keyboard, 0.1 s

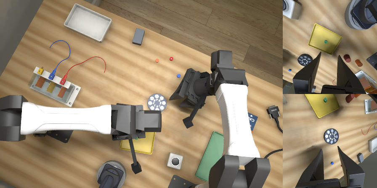R 122 830 97, -51 86 4, -77 -48 42, 45. L -36 823 -19, 0 100 0, -100 0 -8, 50. Camera 925, 0 99 15, 100 0 0

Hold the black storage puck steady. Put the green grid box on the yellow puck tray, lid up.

esc
